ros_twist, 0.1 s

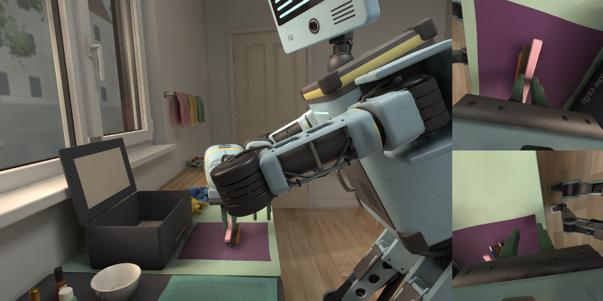R 341 -101 33, 0 0 -100, -100 -1 0, 35. L 439 7 47, -1 0 -100, 100 1 -1, 15. Base. Camera 332 792 389, 13 -98 -14, -99 -13 -5

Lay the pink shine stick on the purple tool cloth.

right_twist: {linear: {x: 0.000, y: 0.000, z: 0.000}, angular: {x: 0.00, y: 0.00, z: 0.00}}
right_gripper: {position: 0.035}
left_twist: {linear: {x: -0.002, y: -0.005, z: -0.016}, angular: {x: 0.00, y: 0.00, z: -0.05}}
left_gripper: {position: 0.000}
cmd_vel: {linear: {x: 0.000, y: 0.000}, angular: {z: 0.00}}
